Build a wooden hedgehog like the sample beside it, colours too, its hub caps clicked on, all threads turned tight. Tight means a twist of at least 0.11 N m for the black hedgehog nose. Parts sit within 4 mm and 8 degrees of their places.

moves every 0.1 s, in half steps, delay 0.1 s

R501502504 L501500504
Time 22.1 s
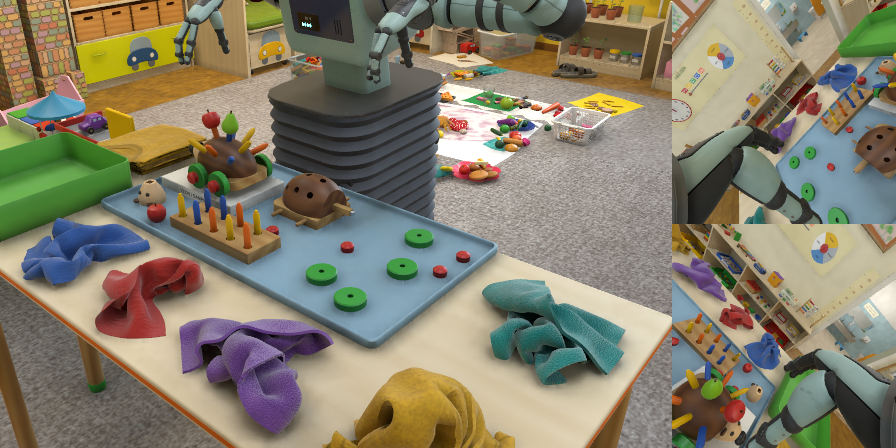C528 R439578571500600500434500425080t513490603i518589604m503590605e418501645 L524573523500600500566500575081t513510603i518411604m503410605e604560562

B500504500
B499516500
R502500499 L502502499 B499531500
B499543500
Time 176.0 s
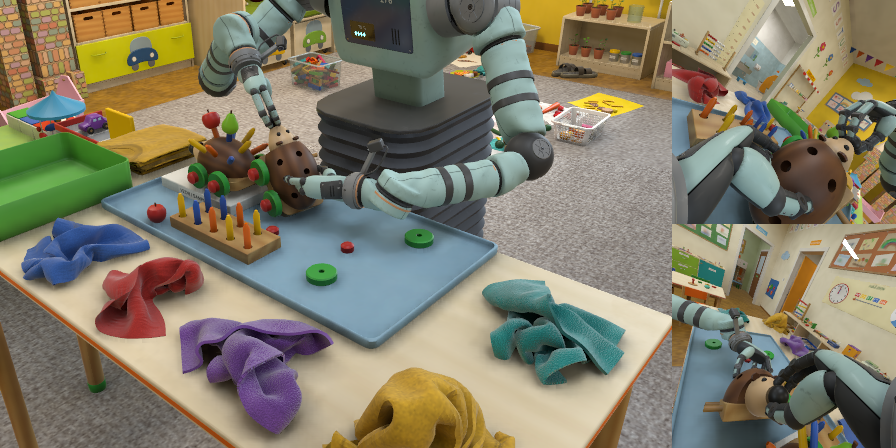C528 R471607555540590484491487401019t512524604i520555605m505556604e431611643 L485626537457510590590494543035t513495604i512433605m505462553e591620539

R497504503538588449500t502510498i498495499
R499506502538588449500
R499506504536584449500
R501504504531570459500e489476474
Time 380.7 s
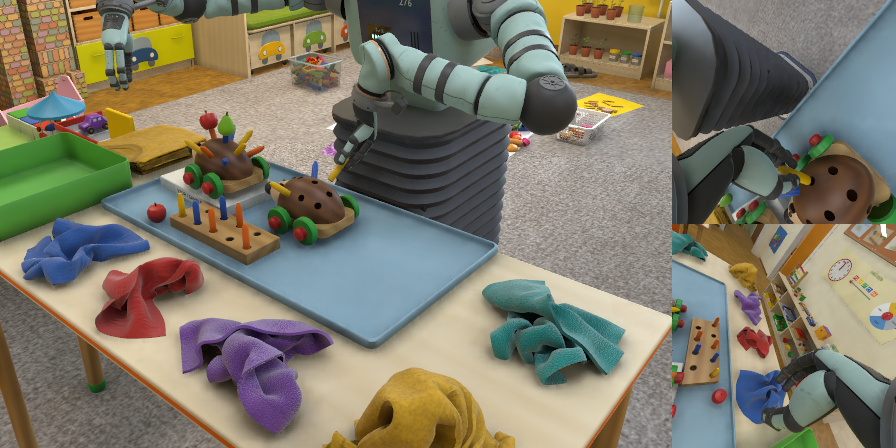C528 R406583544500600500498500400032t513517605i520561605m505562606e419565634 L505620536440572464470439426006t512470604i520453605m505451605e585583502

L493512498
L493512498t501497499i500502499
L490514494
L488518493
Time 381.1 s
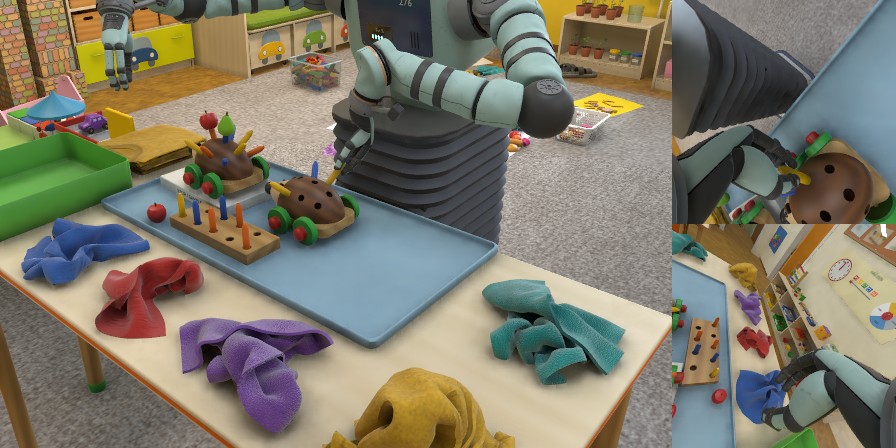C528 R406583544500600500498500400032t513517605i520561605m505562606e419565634 L503623535440572465470439426006t512470604i520453605m505451605e584585503

L492514494
L498508499
L500502500499500502500
hold
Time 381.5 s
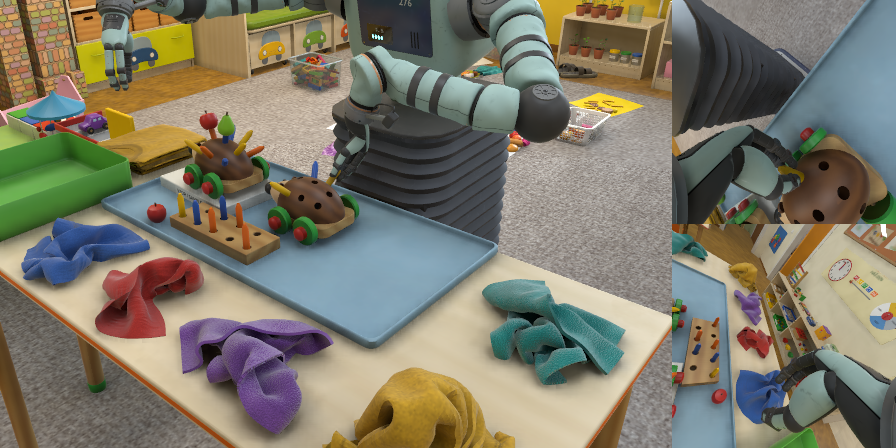C528 R406583544500600500498500400032t513517605i520561605m505562606e419565634 L501625533440572465470439426006t513471604i520454605m505451605e583587503

hold
hold
Lt500498500i500501500m500501500
Lt499500500i500501500m500501500
Lt500501500i500499500m500499500
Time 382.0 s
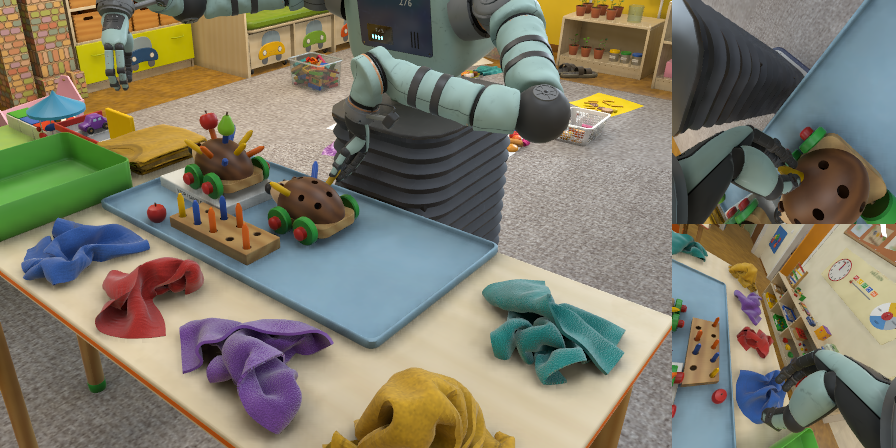C528 R406583544500600500498500400032t513517605i520561605m505562606e419565634 L501625533440571464471439427006t513471604i520454605m505451605e583587503

Lt500502500i500498500m500498500
Lt500502500i500497500m500497500
Lt500503500i500496500m500497500
Lt500507500i500490500m500493500
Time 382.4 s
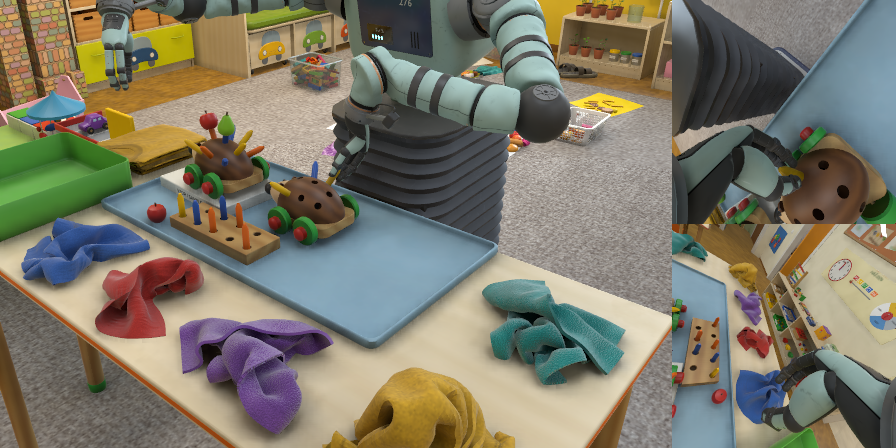C528 R406583544500600500498500400032t513517605i520561605m505562606e419565634 L501625533440571464471439427010t512473604i520452605m505449605e583587503

hold
Lm500495500
hold
hold
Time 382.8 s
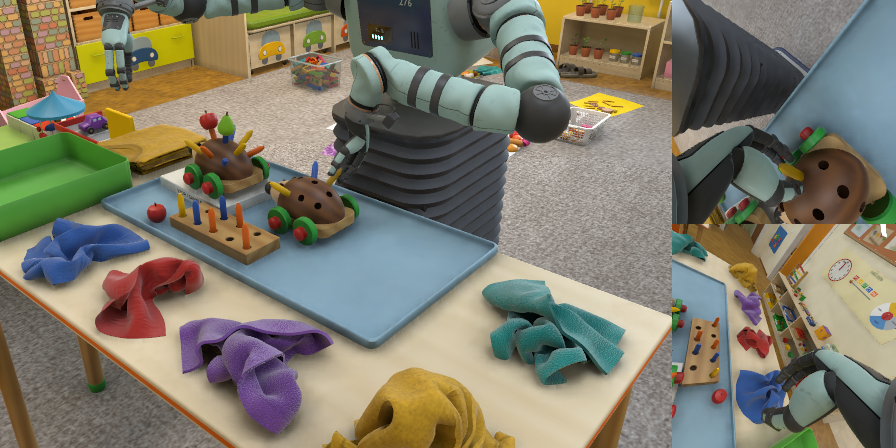C528 R406583544500600500498500400032t513517605i520561605m505562606e419565634 L501625533440571464471439427024t512479604i520442605m505442605e583587503

hold
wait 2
L503500503
L508494506
L509486510502498499500
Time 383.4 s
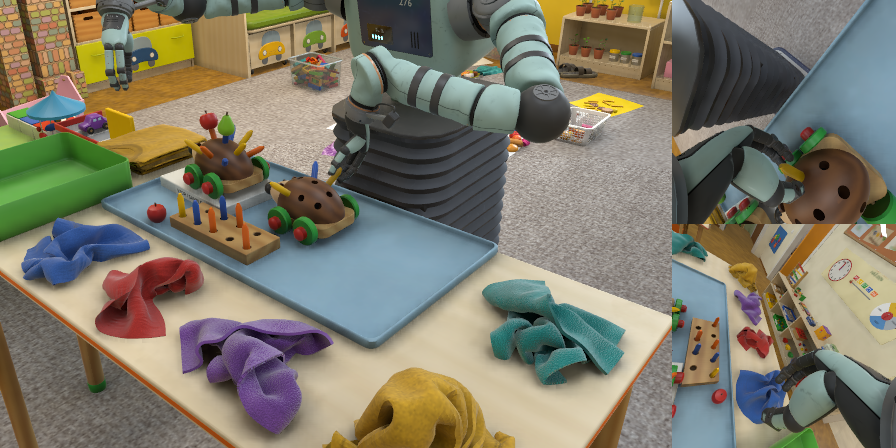C528 R406583544500600500498500400032t513517605i520561605m505562606e419565634 L501625534440571464471439426025t512479604i520442605m505441605e583587503

L506478515504492499500
L493470520510480499500
L476466527516468498500
L456464530522454498500
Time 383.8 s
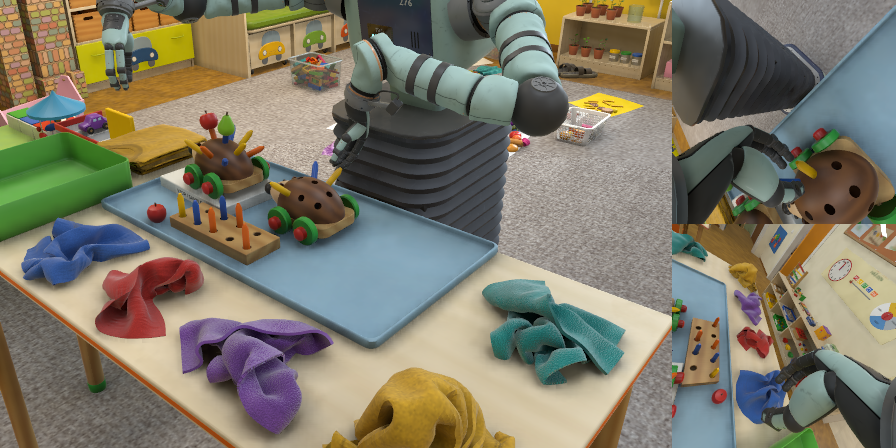C528 R406583544500600500498500400032t513517605i520561605m505562606e419565634 L501619537444574462479443420025t512479604i520442605m505441605e581584502

L436464531529442499500e426488503
L424468524532436498500e424492510
L419472515535432499500
L416478503535430499500
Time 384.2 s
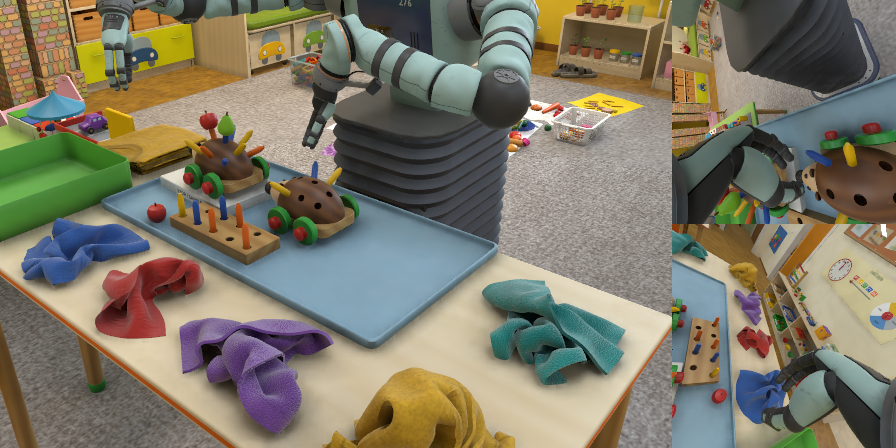C528 R406583544500600500498500400032t513517605i520561605m505562606e419565634 L487612543464584459517462409025t512479604i520442605m505441605e566581503

L415486491535430499500
L418492478535430499500
L421498467535430499500
L426506455533430500500
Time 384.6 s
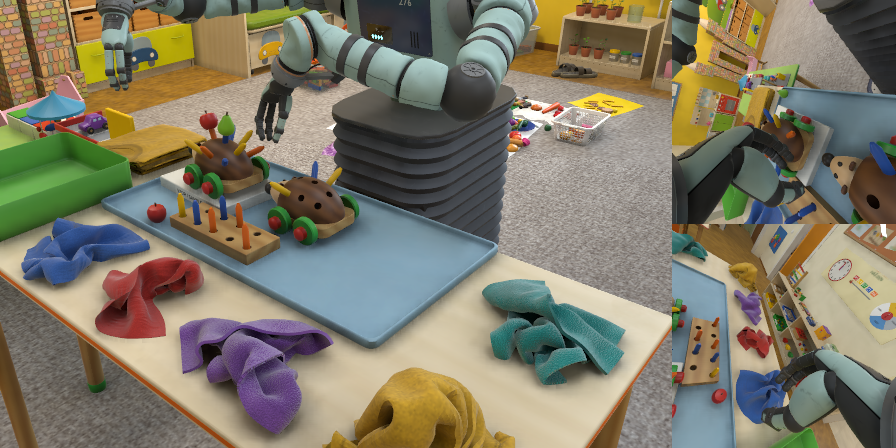C528 R406583544500600500498500400032t513517605i520561605m505562606e419565634 L469609540487594470562484423025t512479604i520442605m505441605e554579506

L431514443533430500500
L439522441531436500500
L450530443527444501500
L465538451521454501500
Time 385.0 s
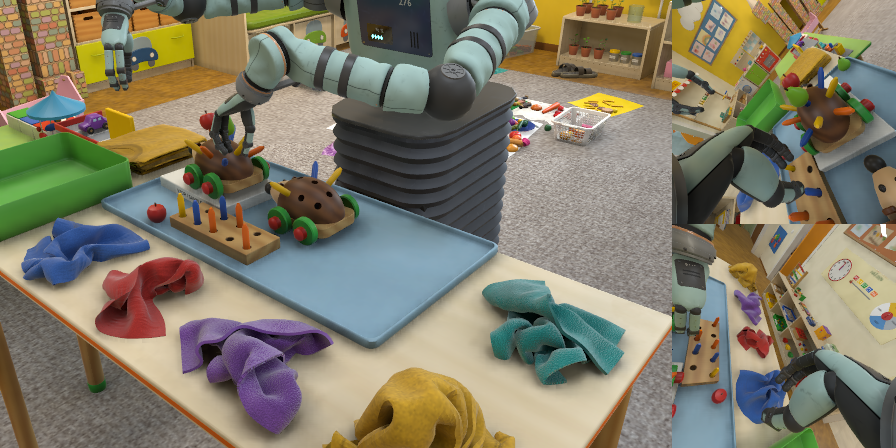C528 R406583544500600500498500400032t513517605i520561605m505562606e419565634 L454612530499600491592497460025t512480604i520442605m505441605e547580510

L479540466513468501500
L489536480507482502500
L497528490502492501500
L501518498
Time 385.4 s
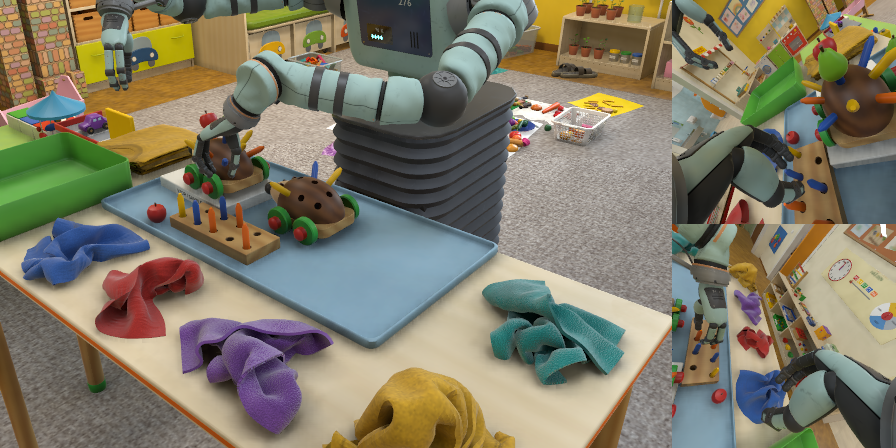C528 R406583544500600500498500400032t513517605i520561605m505562606e419565634 L449620524500600500598500480025t512480604i520442605m505441605e544584513

L502508501
hold
hold
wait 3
L504510499
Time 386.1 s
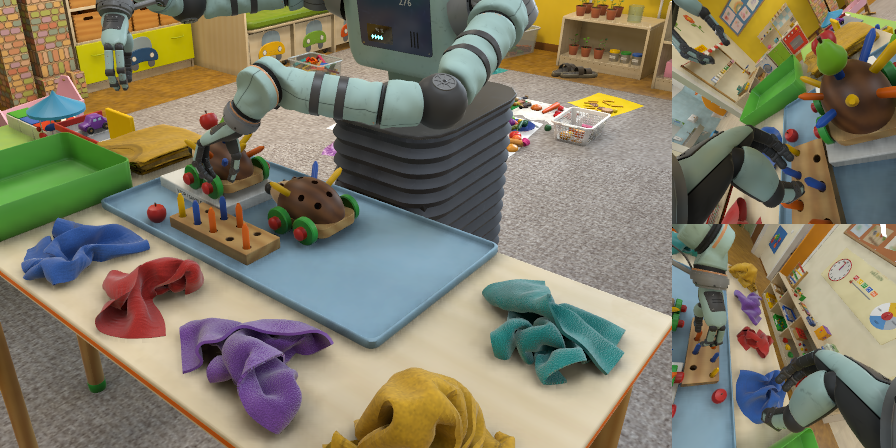C528 R406583544500600500498500400032t513517605i520561605m505562606e419565634 L449621524500600500598500480025t512480604i520442605m505441605e544585513

L504522499
L504536501
L504544499
L504546499
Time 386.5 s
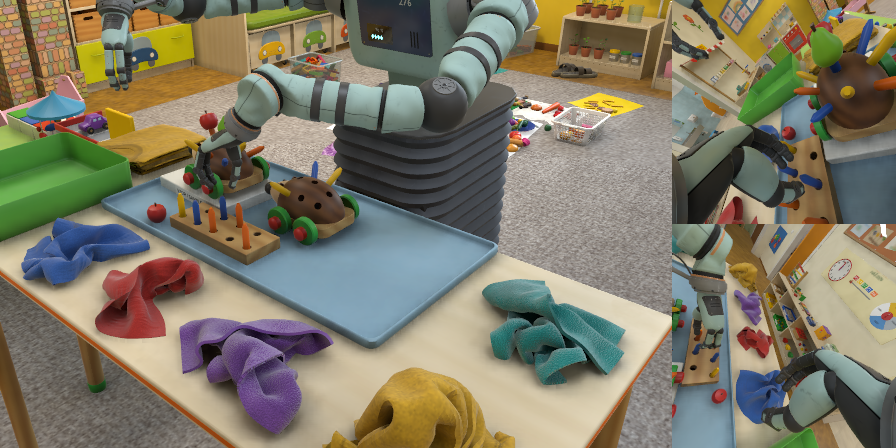C528 R406583544500600500498500400032t513517605i520561605m505562606e419565634 L449626523500600500598500480025t512480604i520442605m505441605e545587514

L504542499
L502530501
L502518501
hold
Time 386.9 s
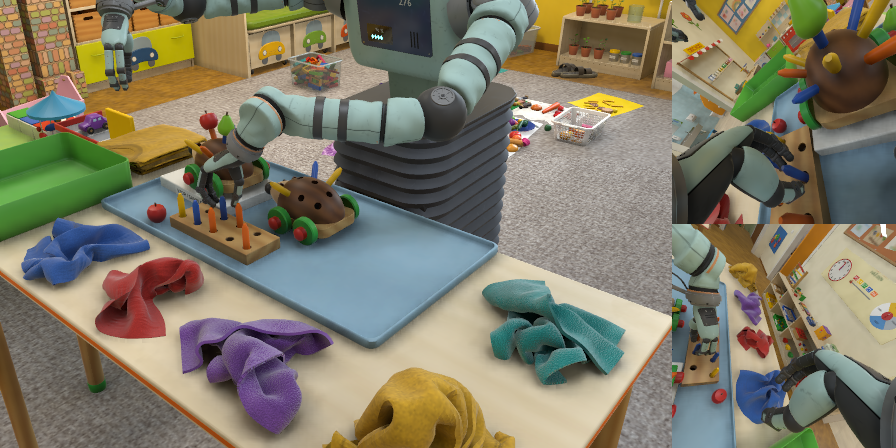C528 R406583544500600500498500400032t513517605i520561605m505562606e419565634 L449634523500600500598500480025t512480604i520442605m505441605e545591516

hold
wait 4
L504502499
hold
hold
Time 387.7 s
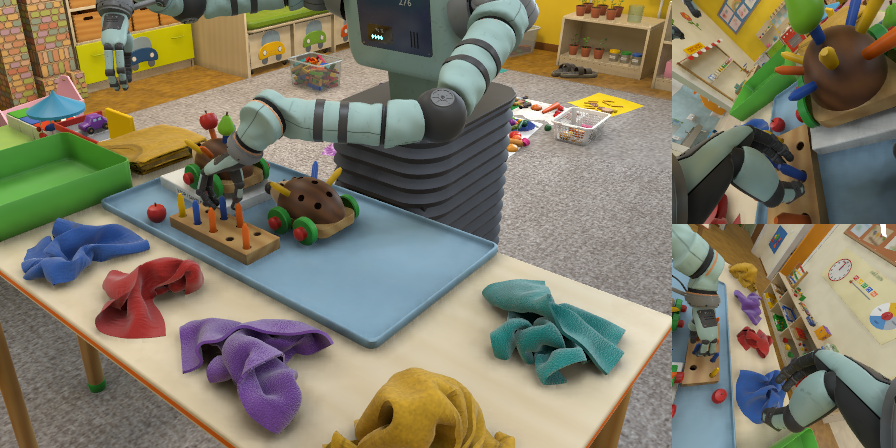C528 R406583544500600500498500400032t513517605i520561605m505562606e419565634 L450635523500600500598500480025t512480604i520442605m505441605e545592516

L502500501
Lt500497500i500502500m500503499
Lt500495500i500504500m500506500
Lt500495500m500505500
Lt500496500i500504500m500505500
Lt500496500i500504500m500505500
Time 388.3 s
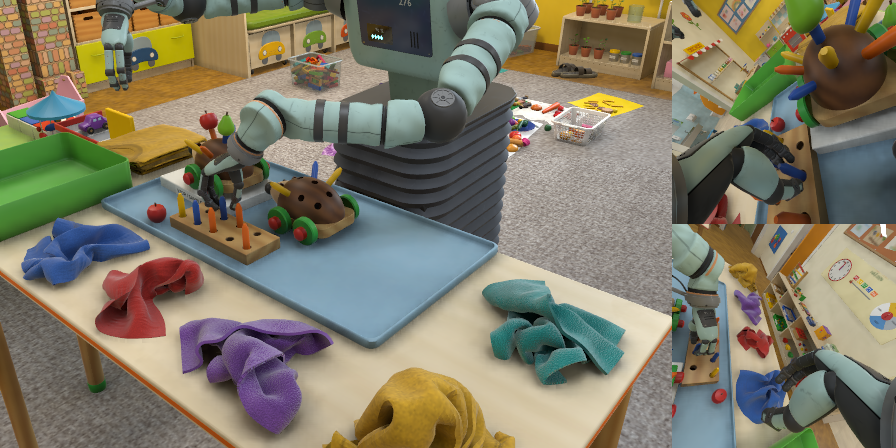C528 R406583544500600500498500400032t513517605i520561605m505562606e419565634 L450635523500600500598500480018t513476604i520445605m505446605e545592516

Lt500496500i500504500m500505500
Lt500496500i500504500m500504500
Lt500496500i500504500m500503500
Lt500497499i499501500m500502499
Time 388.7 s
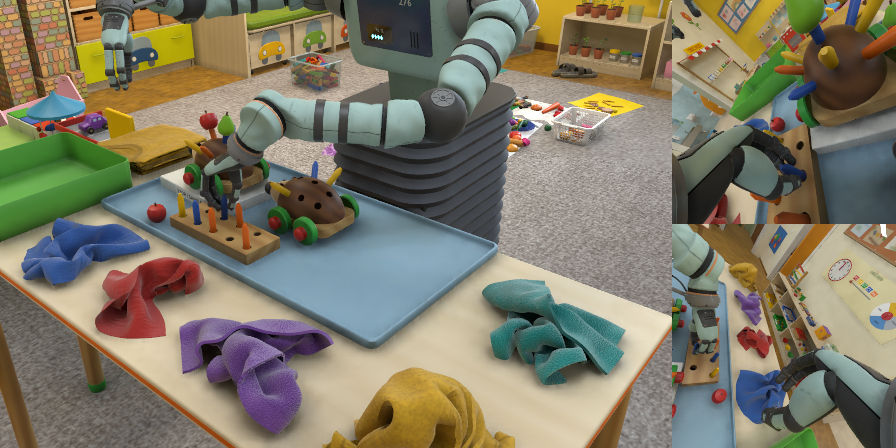C528 R406583544500600500498500400032t513517605i520561605m505562606e419565634 L450635523500600500598500480008t513471604i521450605m505451605e545592516

Lt501496498i499501499m500502498
L502500501
L502492501t500495499i499503499m500503499
L502484501
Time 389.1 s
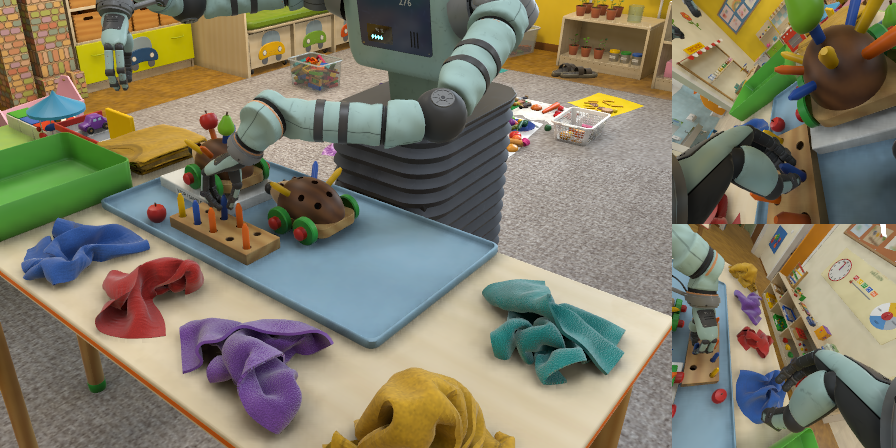C528 R406583544500600500498500400032t513517605i520561605m505562606e419565634 L450635523500600500598500480006t513470604i520450605m506452604e545592516

L504470499
L508458498502498501500t500497499i500502500m500502500
L520450491512492499500
L536446480522484496500
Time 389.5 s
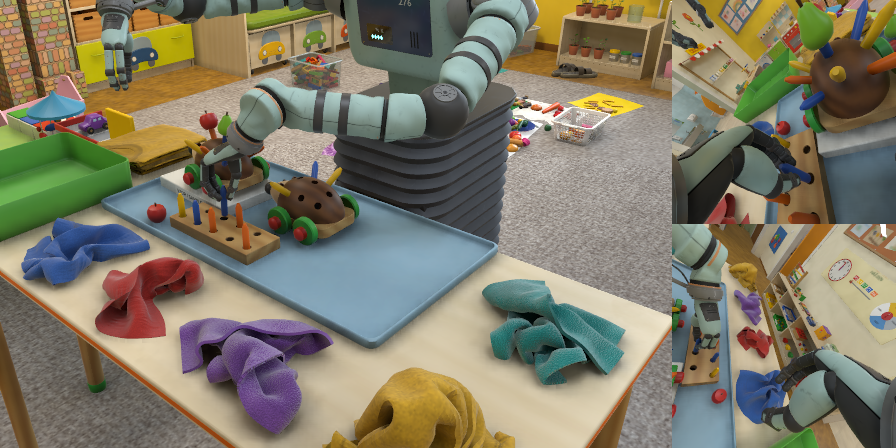C528 R406583544500600500498500400032t513517605i520561605m505562606e419565634 L450629523500600501598500481006t513470604i520450605m506453605e546589514

L559450466536474495500t500496499
L581456454548464496500i500503499
L597468444558458493500t500495499m499503499
L606484439564454492500
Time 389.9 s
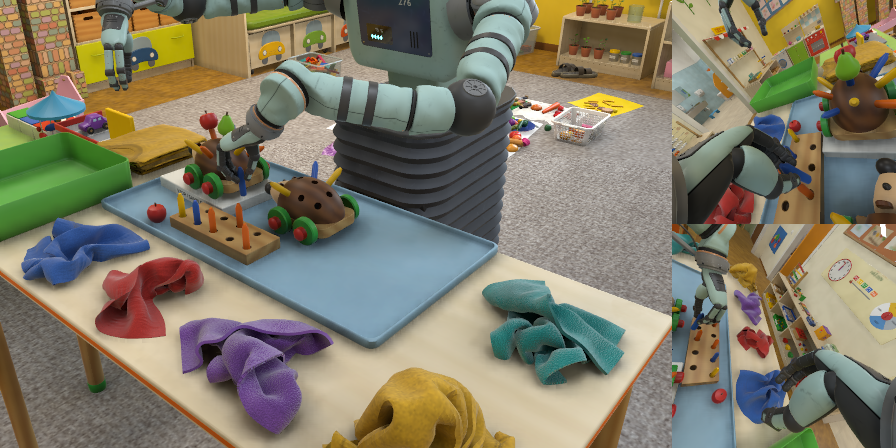C528 R406583544500600500498500400032t513517605i520561605m505562606e419565634 L462617516500597526600500500006t513470604i520451605m506453605e558586507

L610502438566452491500
L610518440566452491500m500502499
L599532451560456493500
L584540466552462495500
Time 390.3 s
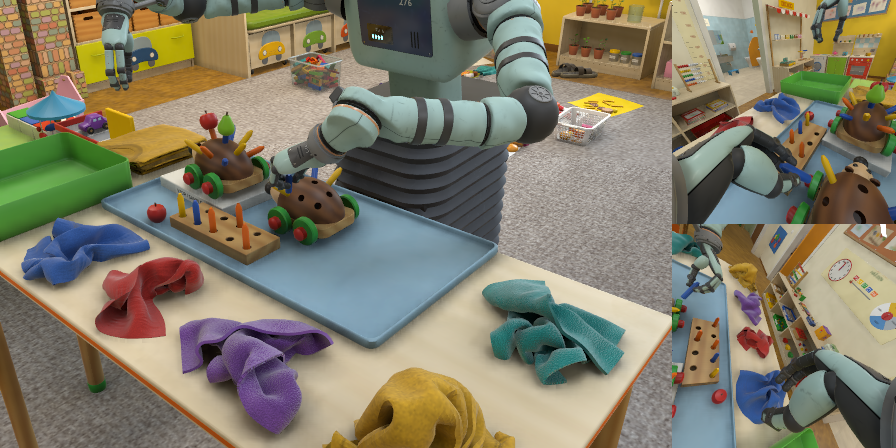C528 R406583544500600500498500400032t513517605i520561605m505562606e419565634 L484616504489574566594485532005t513470604i521451605m505454605e582588504

L558540485538474494500
L533534502526482495500
L514526513t500496499m500501500
L503516518504498499500t500497499i499502499
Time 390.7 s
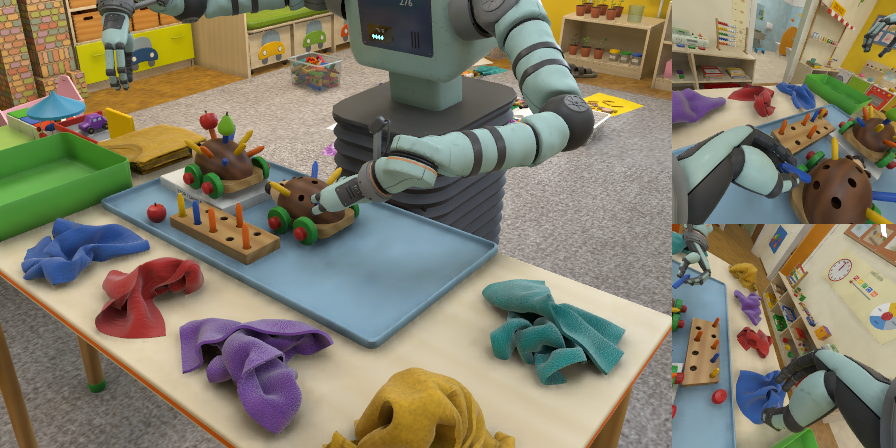C528 R406583544500600500498500400032t513517605i520561605m505562606e419565634 L497623500475552582584470545005t513470604i521451605m505454605e595593507

L499508513
Lm500501499
hold
hold
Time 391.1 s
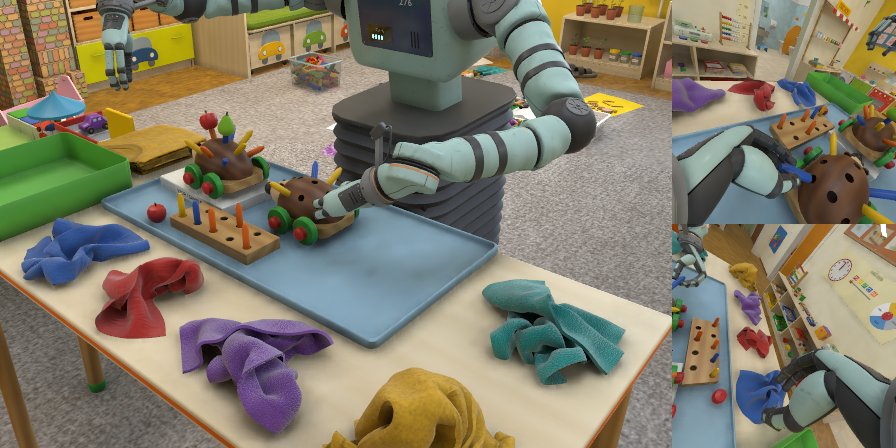C528 R406583544500600500498500400032t513517605i520561605m505562606e419565634 L497625502474551582584469545005t513470604i520451605m505454605e596594508

hold
hold
hold
L499502502
hold
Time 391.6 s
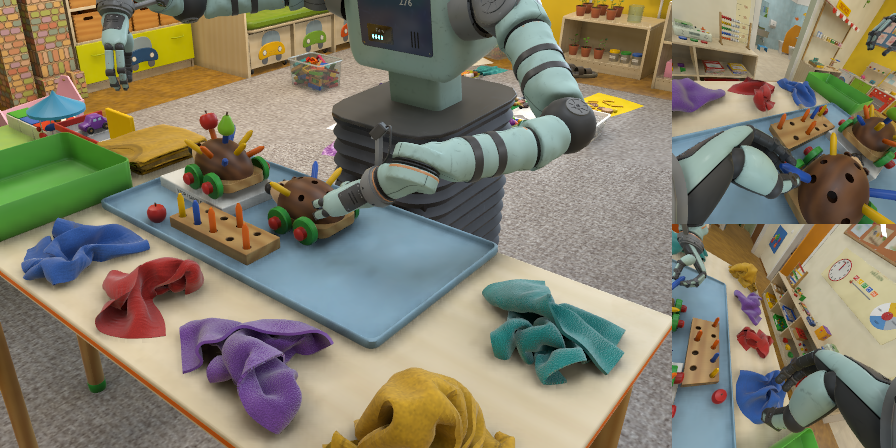C528 R406583544500600500498500400032t513517605i520561605m505562606e419565634 L497625502474551582584469545005t513470604i520451605m505454605e596594508

hold
hold
L497504505502500501500
L496506507507500502500
L496508509
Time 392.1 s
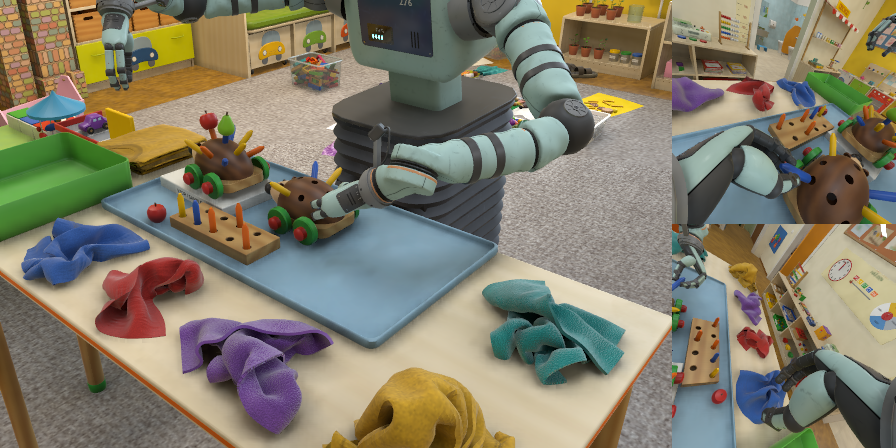C528 R406583544500600500498500400032t513517605i520561605m505562606e419565634 L497626503474549583584469545005t513470604i520451605m505454605e595594508

L497508513
L498508515
L497508513
L494510518
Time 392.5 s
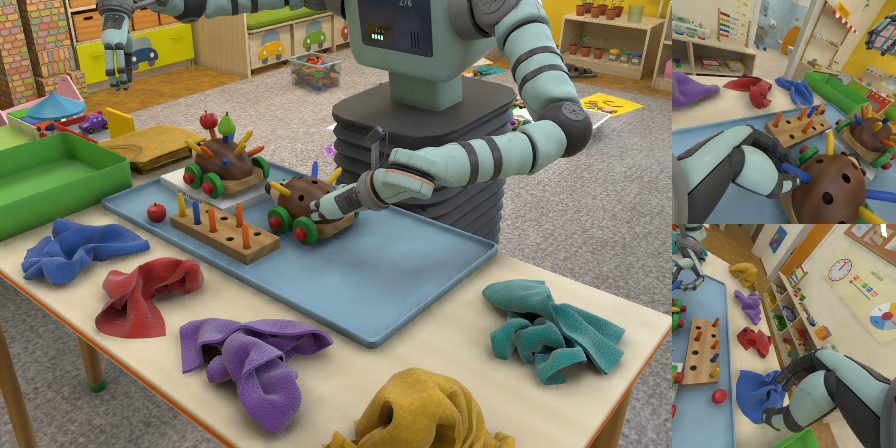C528 R406583544500600500498500400032t513517605i520561605m505562606e419565634 L496627505474548584584468544005t513470604i520451605m505454605e595596508

L493512522
L496510516
L500506508
Lt499497499
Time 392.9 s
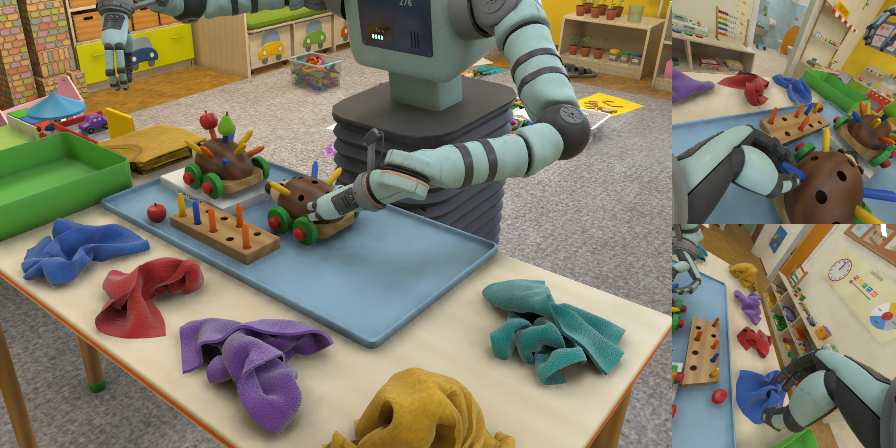C528 R406583544500600500498500400032t513517605i520561605m505562606e419565634 L495629508474548584584468544005t513470604i520451605m505454605e594597509

hold
hold
Lt500498500i500501500m500501500
Lt501500500i500499500m500501500
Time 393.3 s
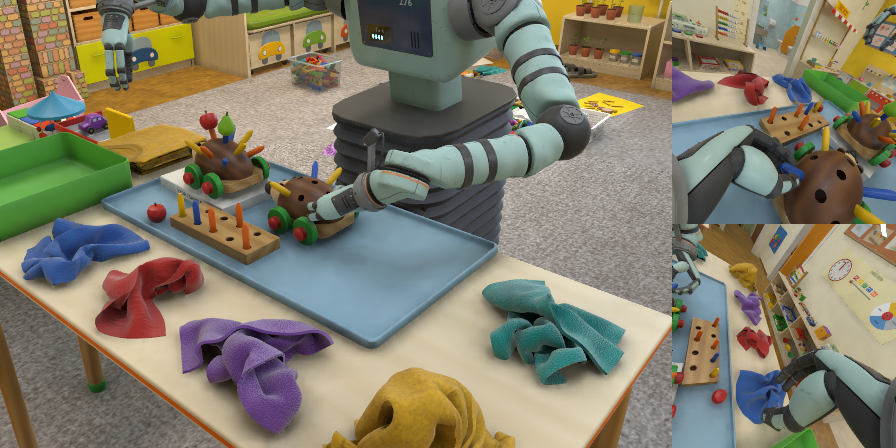C528 R406583544500600500498500400032t513517605i520561605m505562606e419565634 L495629509474548584584468544005t512470604i520451605m505453605e595597509

Lt501501500m500499500
Lt500502500i500498500m500498500
Lt500503500i500498500m500497500
Lt500503500i500497500m500496500
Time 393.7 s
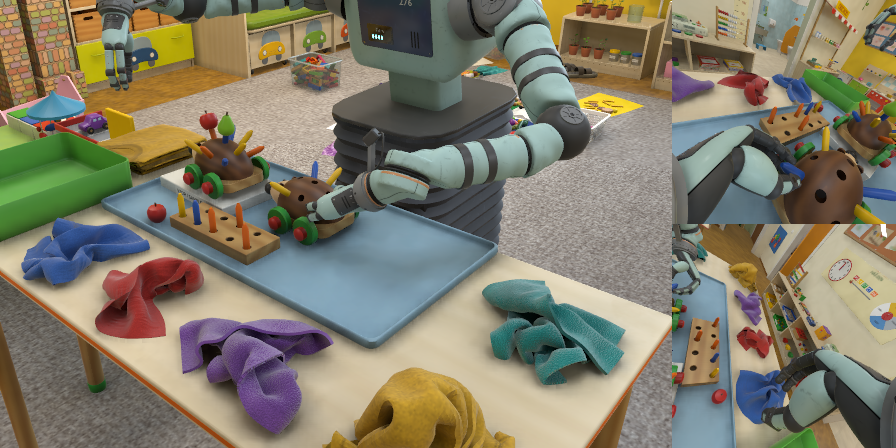C528 R406583544500600500498500400032t513517605i520561605m505562606e419565634 L495629509474548584584468544009t513472604i520449605m505452605e595597509

Lt500508500i500492500m500490500
Li500494500
Lm500493500
hold
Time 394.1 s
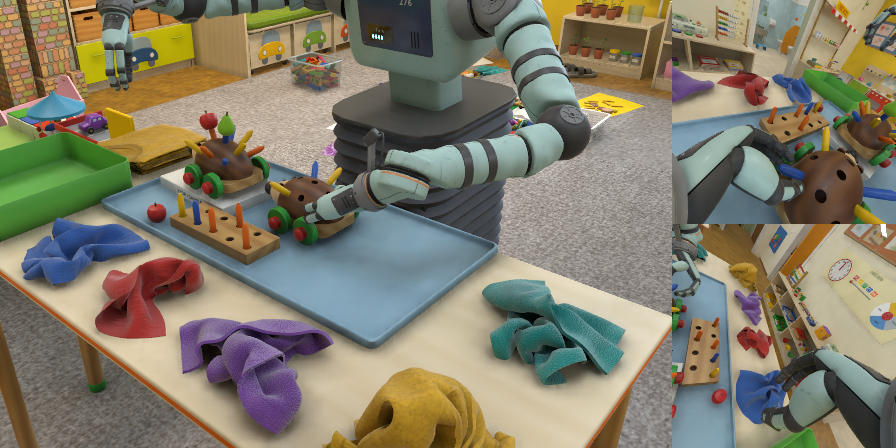C528 R406583544500600500498500400032t513517605i520561605m505562606e419565634 L495629509474548584584468544023t512479605i520442605m505443605e595597509

hold
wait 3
L501498498
L504494493
L502490485496502501500
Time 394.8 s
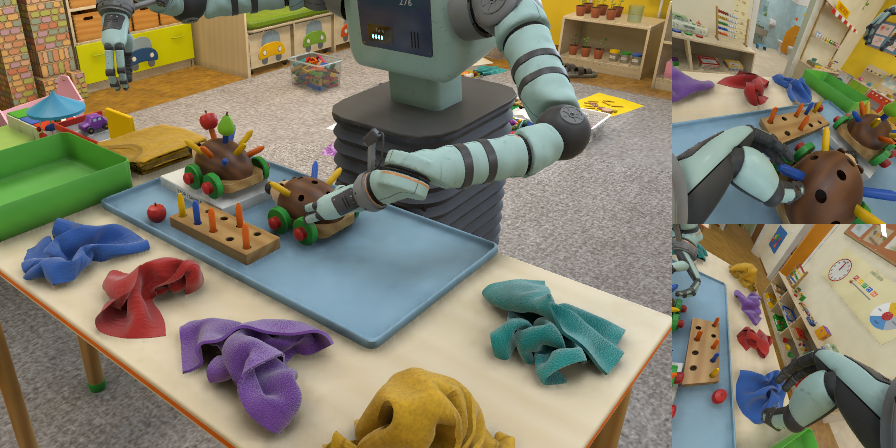C528 R406583544500600500498500400032t513517605i520561605m505562606e419565634 L495629508474548584584468544026t512480604i520442605m505441605e595597509

L494482479490506501500
L481476476477512500500
L465472476463518499500
L448468483448524499500
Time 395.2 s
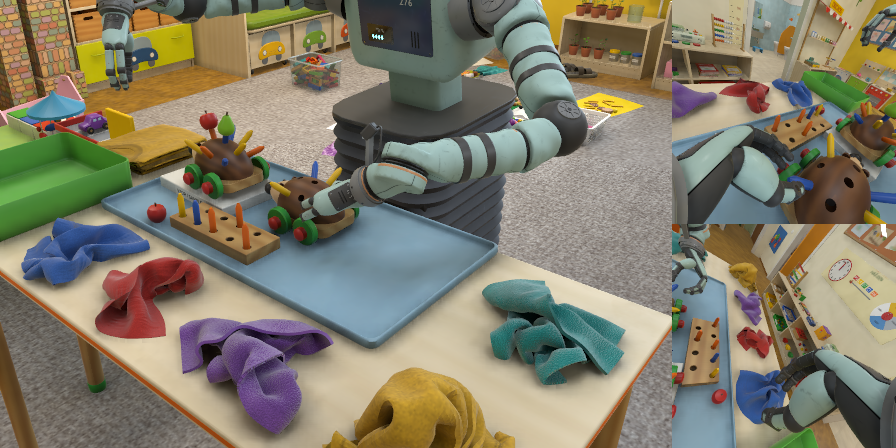C528 R406583544500600500498500400032t513517605i520561605m505562606e419565634 L493625503478555581586472543026t512480604i520442605m505441605e591594507

L433468491436530500500
L426470494430534500500
L425470497428536500500
L429476498432534499500
